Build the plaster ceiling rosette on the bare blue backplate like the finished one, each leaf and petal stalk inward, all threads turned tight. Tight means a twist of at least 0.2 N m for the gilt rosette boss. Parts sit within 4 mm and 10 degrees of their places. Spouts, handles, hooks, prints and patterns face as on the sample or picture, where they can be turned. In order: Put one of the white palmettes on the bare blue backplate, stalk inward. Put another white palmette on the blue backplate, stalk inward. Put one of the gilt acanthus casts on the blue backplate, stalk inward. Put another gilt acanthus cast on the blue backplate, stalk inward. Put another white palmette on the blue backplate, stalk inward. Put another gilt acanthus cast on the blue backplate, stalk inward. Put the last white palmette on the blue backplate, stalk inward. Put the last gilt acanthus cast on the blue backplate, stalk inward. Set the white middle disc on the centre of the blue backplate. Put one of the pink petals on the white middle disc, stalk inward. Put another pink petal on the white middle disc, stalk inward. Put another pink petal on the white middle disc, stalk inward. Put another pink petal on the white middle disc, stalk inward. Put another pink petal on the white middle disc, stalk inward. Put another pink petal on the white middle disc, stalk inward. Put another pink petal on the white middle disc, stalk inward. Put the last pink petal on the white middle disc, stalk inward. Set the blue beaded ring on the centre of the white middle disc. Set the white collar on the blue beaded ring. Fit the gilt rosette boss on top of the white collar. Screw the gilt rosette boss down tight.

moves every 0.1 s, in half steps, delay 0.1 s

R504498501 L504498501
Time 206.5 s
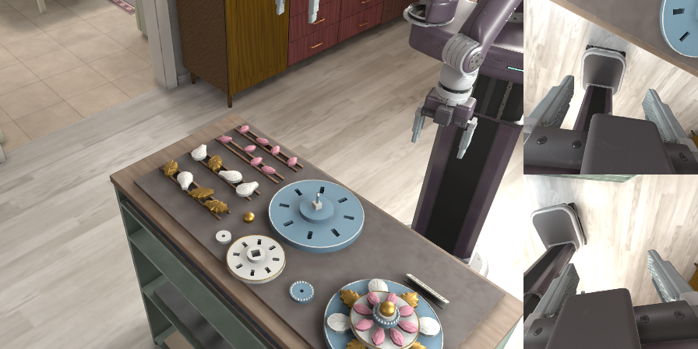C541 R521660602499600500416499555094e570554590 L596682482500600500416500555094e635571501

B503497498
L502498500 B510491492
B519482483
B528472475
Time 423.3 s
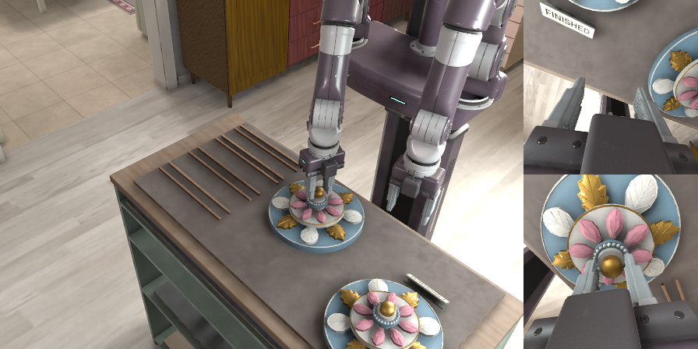C541 R531717480500600500412500452037e540605522 L575702449500600500417500555067e591582473

R499500504500388500500
R502500502500388500500
R502498502500388500500
R500498502500386498500
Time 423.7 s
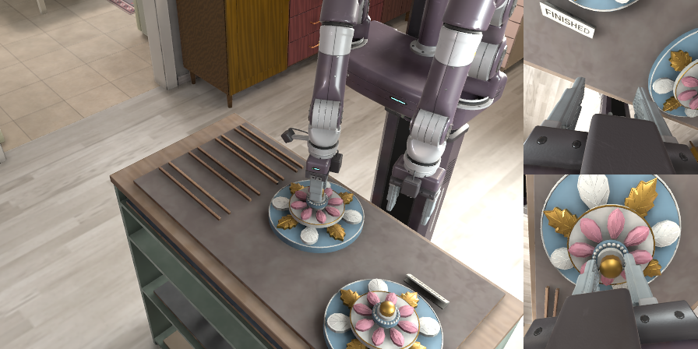C541 R531717480500600500476500403037e540605521 L575702449500600500417500555067e591582473

R500498502500386498500
R500498502498386498500
R501498504498394500500
R499498504500434500500
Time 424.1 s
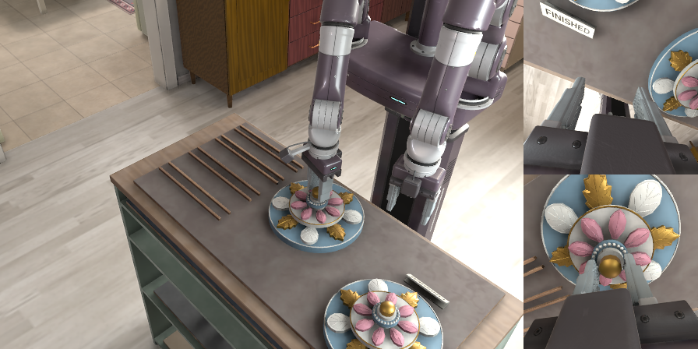C541 R531717479500600500556500417037e540605521 L576702449500600500417500555067e591582473

R500498502500474500500
hold
R502498502500500500494
hold
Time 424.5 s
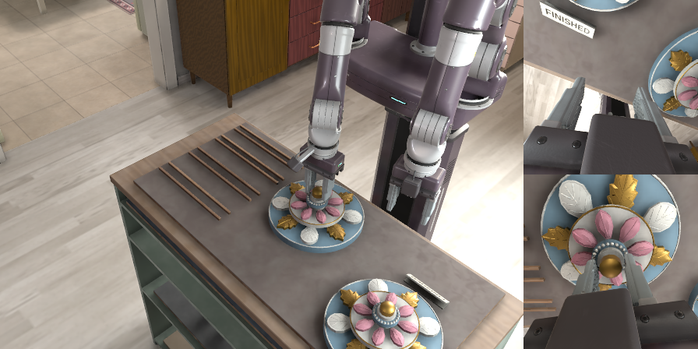C541 R531717480500600500578500438037e540605521 L576702449500600500417500555067e591582473

R499498504500502500494
hold
R502498502498508500500
R502498502498544500500
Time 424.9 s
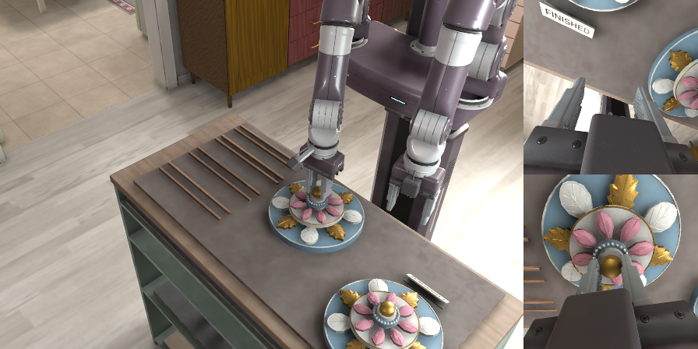C541 R531717480500600501578501437029e540605521 L575702449500600500417500555067e591582473

R502498502500584500494
R502498502500604502500
R502498502500608502500
R502498502500608502500
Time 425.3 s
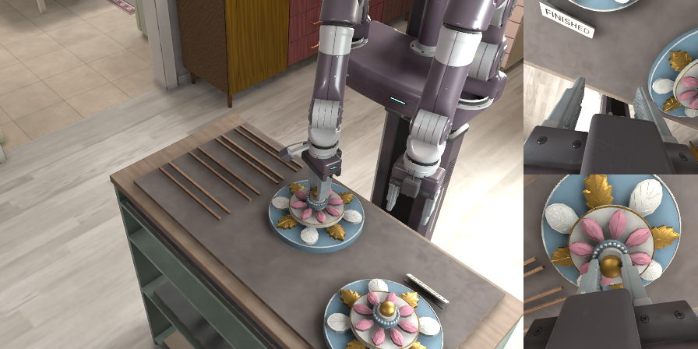C541 R531717480500600500538500407029e540605521 L575702449500600500417500555067e591582473

R502498502500608500500
R502498502500608500500
R502498502500610502500
R502498502500608502500
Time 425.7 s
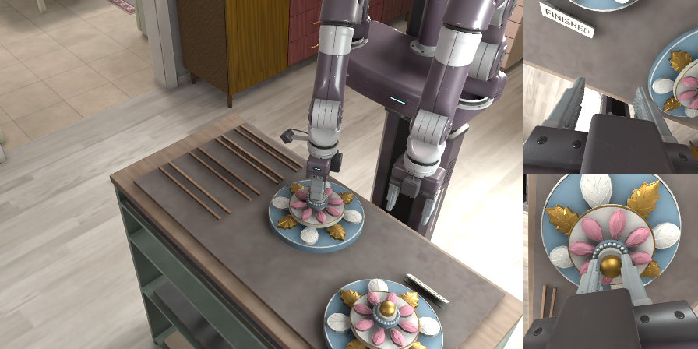C541 R531717480500600500460500408029e540605521 L575702449500600500417500555067e591582473

R502498502500608502500
R502498502500608502500
R502498502500608502500
R502498502500608502500
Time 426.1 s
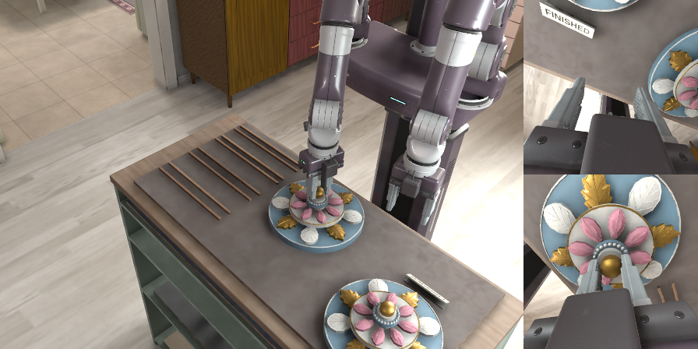C541 R531717480500600500407500464029e540605521 L575702449500600500417500555067e591582473

R502498502500608502500
R502498502500610502500
R502498502500610502500
R502498502500608502500
